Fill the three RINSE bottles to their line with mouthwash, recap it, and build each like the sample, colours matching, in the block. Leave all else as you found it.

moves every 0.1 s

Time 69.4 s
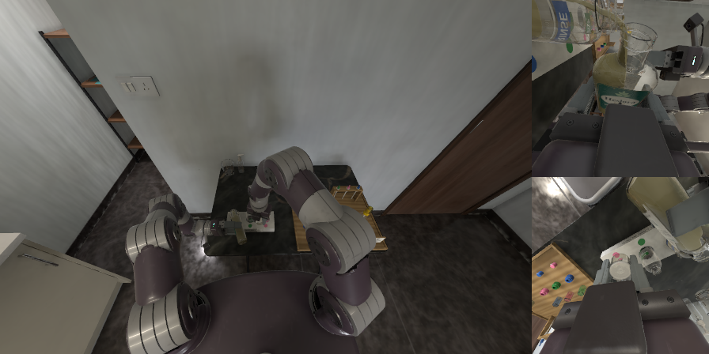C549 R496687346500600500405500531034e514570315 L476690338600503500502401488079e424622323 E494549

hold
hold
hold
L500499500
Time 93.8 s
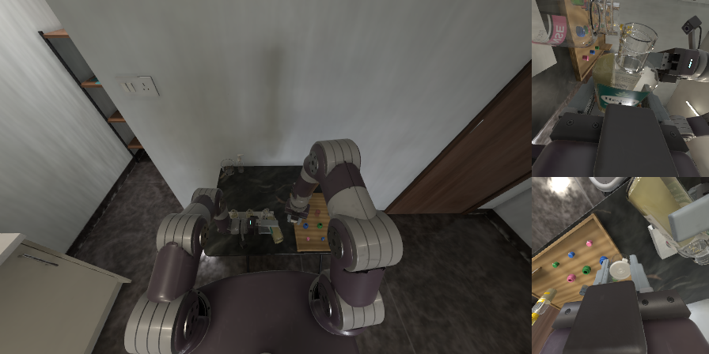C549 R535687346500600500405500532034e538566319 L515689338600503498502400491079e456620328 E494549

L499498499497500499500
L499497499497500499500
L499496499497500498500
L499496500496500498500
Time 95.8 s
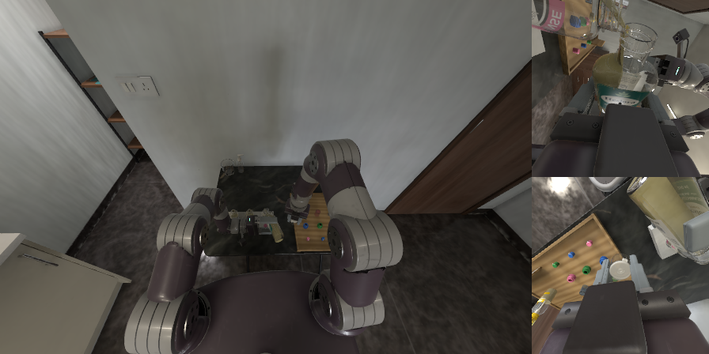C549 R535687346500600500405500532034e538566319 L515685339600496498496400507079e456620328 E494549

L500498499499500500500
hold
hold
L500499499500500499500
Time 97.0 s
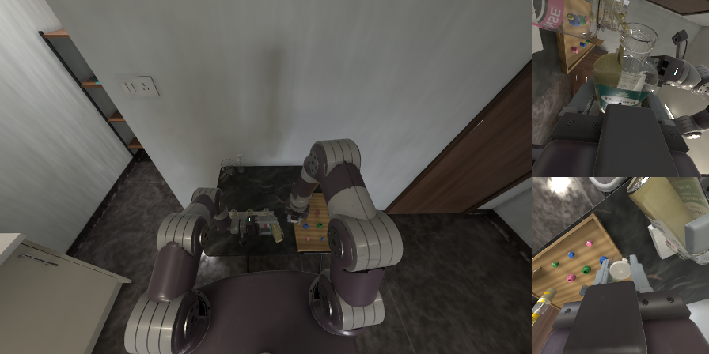C549 R535687346500600500405500532034e538566319 L515685339600495498495401509079e456620328 E494549

L500499500
hold
L500499499499500500500
hold
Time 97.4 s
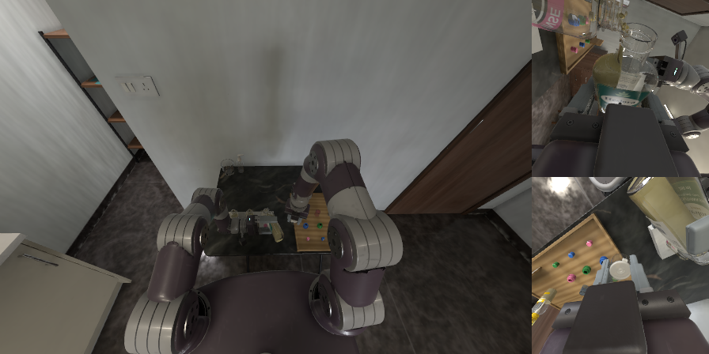C549 R535687346500600500405500532034e538566319 L515684339600495498495401510079e456620328 E494549

L500498499
hold
L500499500499500499500
hold
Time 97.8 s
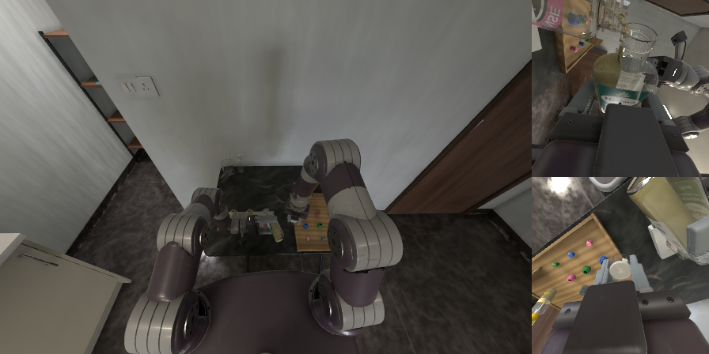C549 R535687346500600500405500532034e538566319 L515684339600494498495401511079e456620328 E494549

L499499499499500500500
hold
L500499499
hold
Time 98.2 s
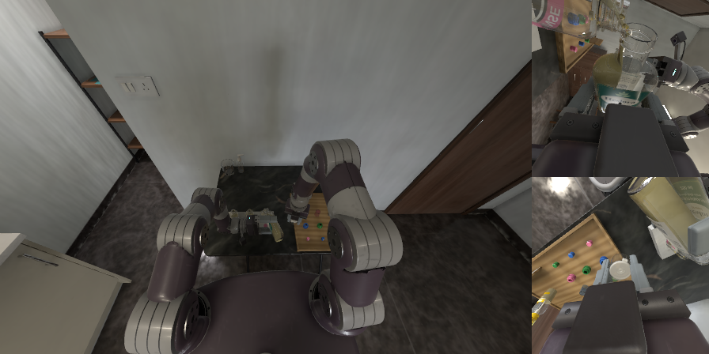C549 R535687346500600500405500532034e538566319 L515684339600495498495401511079e456620328 E494549

L500498499499500499500
hold
L500499500499500500500
hold
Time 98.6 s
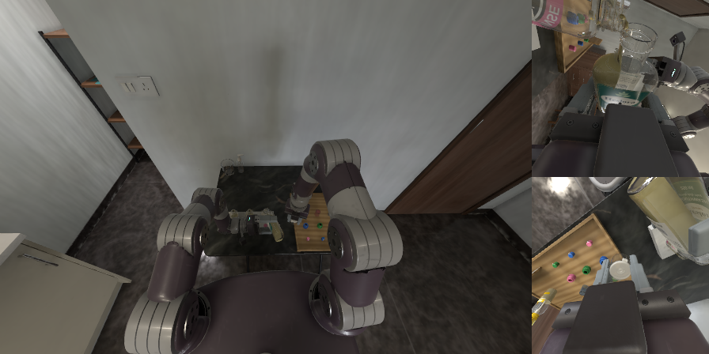C549 R535687346500600500405500532034e538566319 L515684339600494498494401512079e456620328 E494549

L500499499
L499499499499500499500
hold
L500499499499500500500
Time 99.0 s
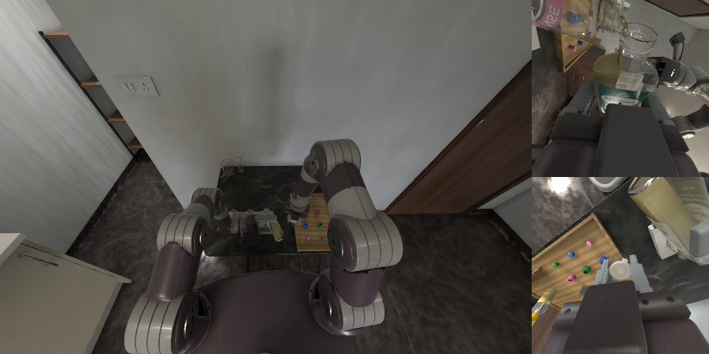C549 R535687346500600500405500532034e538566319 L515684339600494498494401513079e455620328 E494549

L500498499
hold
L500499499499500499500
L500499500
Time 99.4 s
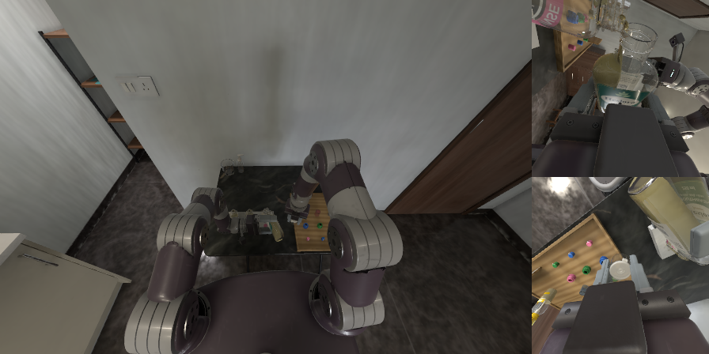C549 R535687346500600500405500532034e538566319 L515683339600493498494401514079e456620328 E494549

hold
L500499499
L500498499499500500500
hold
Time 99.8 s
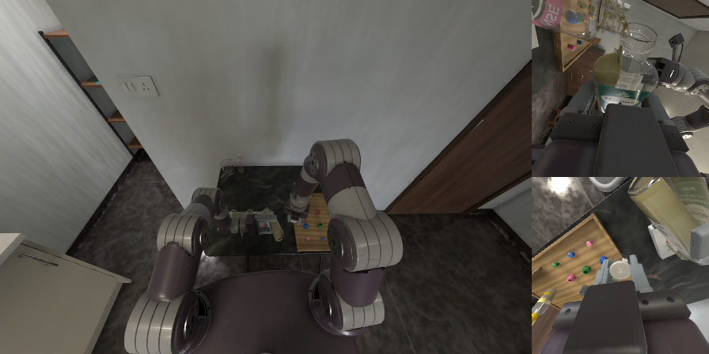C549 R535687346500600500405500532034e538566319 L515683339600493498494401515079e456620328 E494549

hold
L499499499499500499500
hold
L500499499
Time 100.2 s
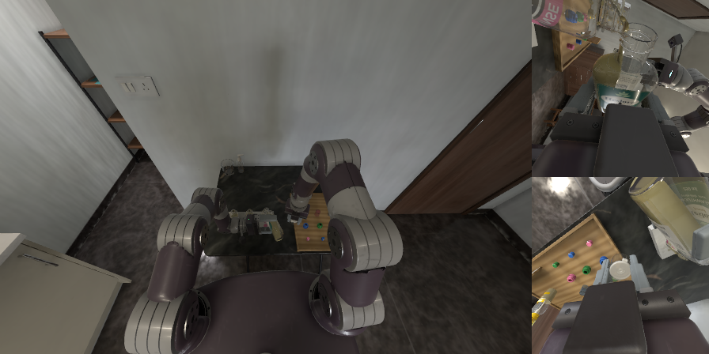C549 R535687346500600500405500532034e538566319 L515683339600493498493401515079e455620328 E494549

hold
L500498499499500500500
hold
hold
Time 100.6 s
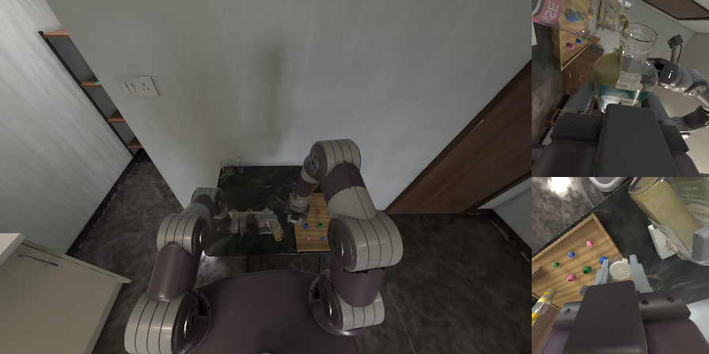C549 R535687346500600500405500532034e538566319 L515683339600493498493402516079e456620328 E494549

hold
L500498500499500499500
hold
hold
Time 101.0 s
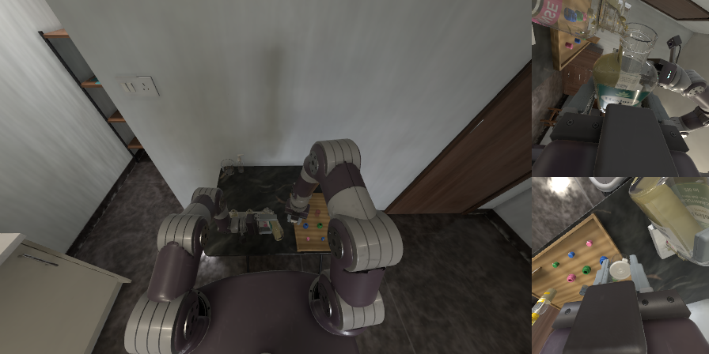C549 R535687346500600500405500532034e538566319 L515683340600492498492402517079e456620328 E494549

hold
hold
L499499498
hold
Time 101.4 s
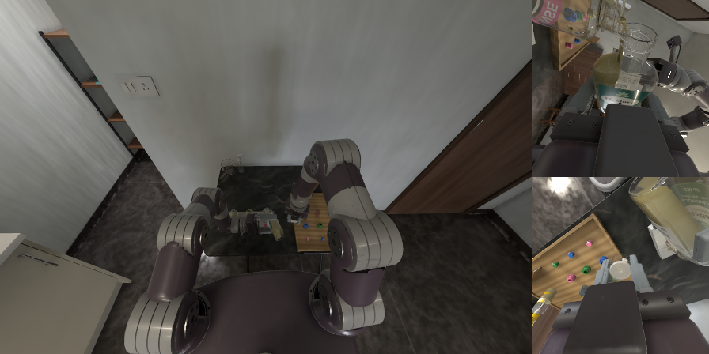C549 R535687346500600500405500532034e538566319 L515683339600492498492402517079e456620328 E494549

L499499498499500500500
L499498499
hold
L500498500499500499500
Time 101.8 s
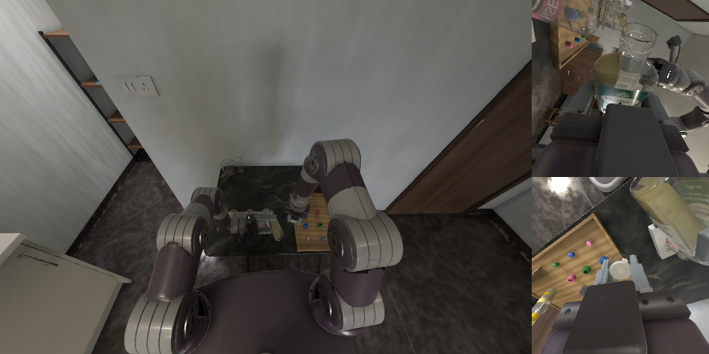C549 R535687346500600500405500532034e538566319 L514682339600492498492402518079e455620328 E494549

hold
hold
hold
L500499499499500500500
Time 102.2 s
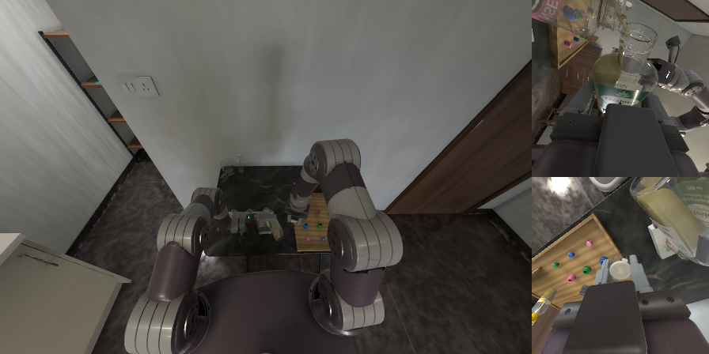C549 R535687346500600500405500532034e538566319 L514682340600491499492402519079e455620328 E494549

hold
L500498499
L500498499499500499500
hold
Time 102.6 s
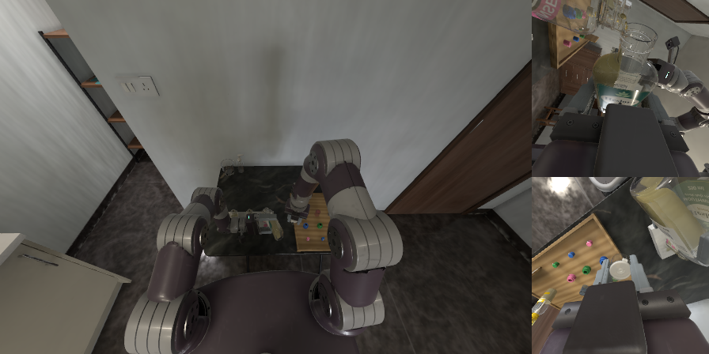C549 R535687346500600500405500532034e538566319 L514682340600491499491402520079e455620328 E494549

hold
L499499499499500500500
hold
L500499500
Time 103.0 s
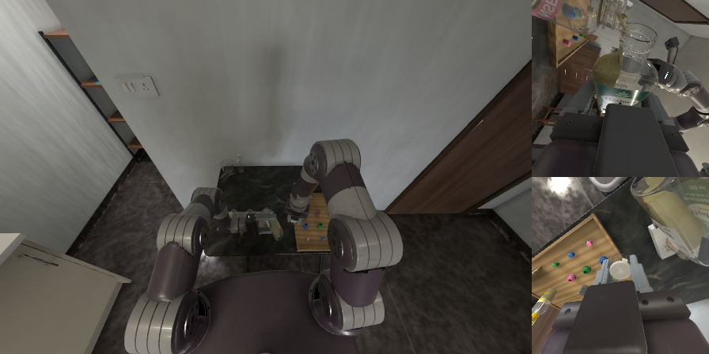C549 R535687346500600500405500532034e538566319 L514682340600491499491403521079e455620328 E494549

L500499500
hold
hold
hold
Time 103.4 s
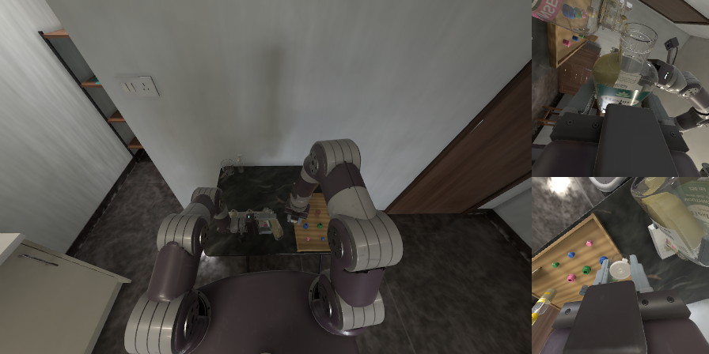C549 R535687346500600500405500532034e538566319 L514682340600491499491403521079e455620328 E494549

L500498499499500499500
hold
L500498499499500500500
L500498499498500500500
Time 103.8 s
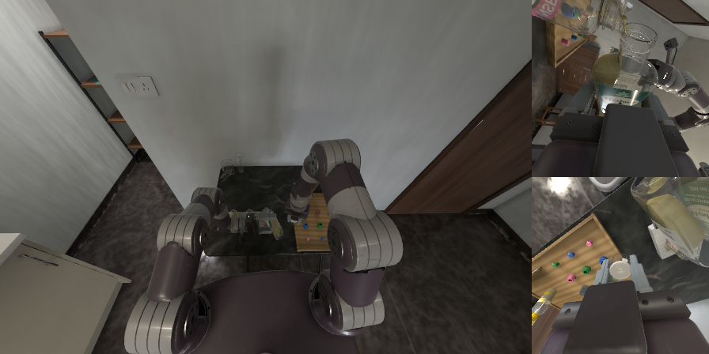C549 R535687346500600500405500532034e538566319 L514681340599490499491403523079e455620328 E494549

hold
L500498499499500499500
hold
L499498500499500499500
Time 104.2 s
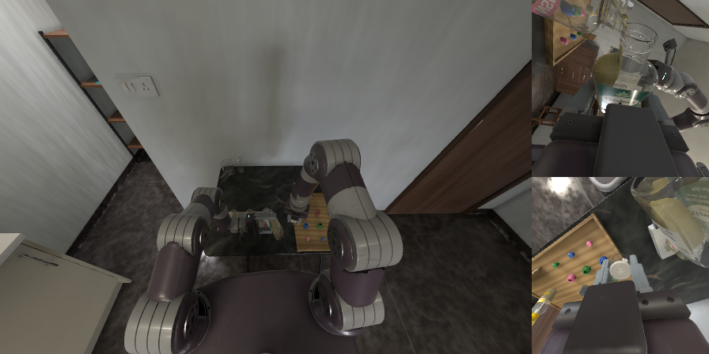C549 R535687346500600500405500532034e538566319 L514681340599489499490404524079e456620328 E494549

hold
L500499499
L501502498503500501500
L501505497506500503500
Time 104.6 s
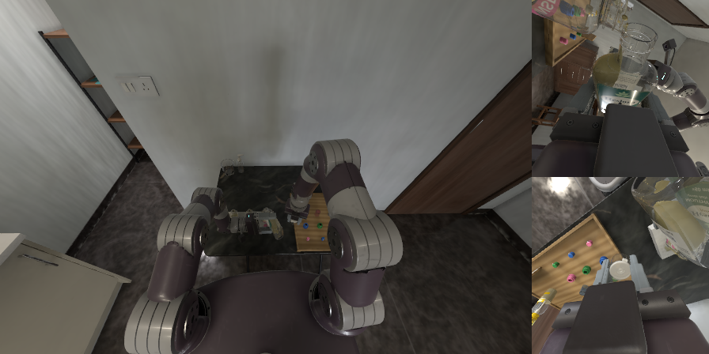C549 R535687346500600500405500532034e538566319 L514681340599489499490403523079e456620328 E494549

L500508497510500504500
L500511497513500505500
L500507498509500504500
hold
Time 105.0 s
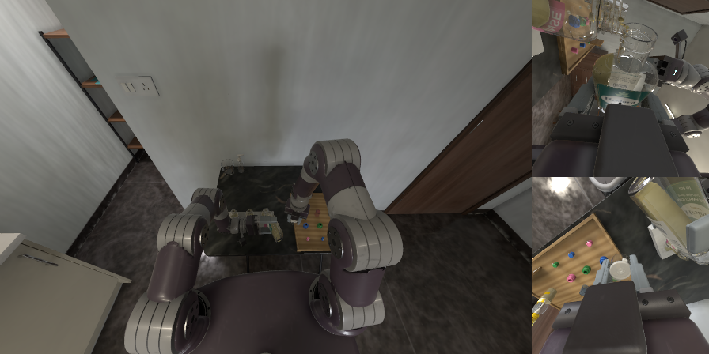C549 R535687346500600500405500532034e538566319 L515685339600496498496400508079e455620328 E494549

L500499499
hold
hold
hold
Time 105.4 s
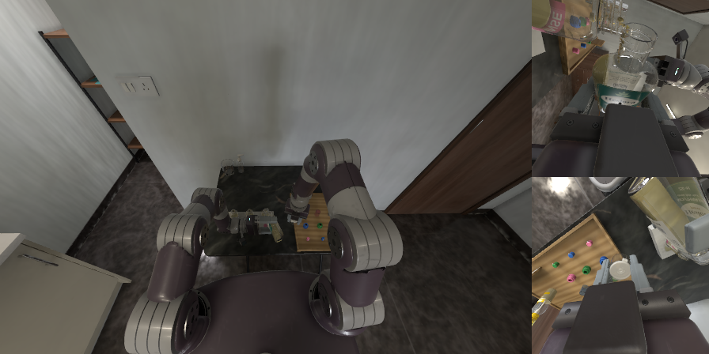C549 R535687346500600500405500532034e538566319 L515685339600496498496400508079e455620328 E494549

hold
hold
hold
hold
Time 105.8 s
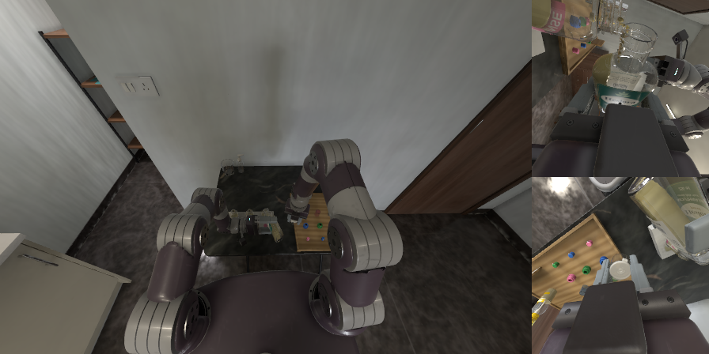C549 R535687346500600500405500532034e538566319 L515685339600496498496400508079e455620328 E494549

hold
R503494503500505500500 L500497497505497502500
R507489506500510500500 L501495495509494504500
R509486508500512500500 L502494494511492505500
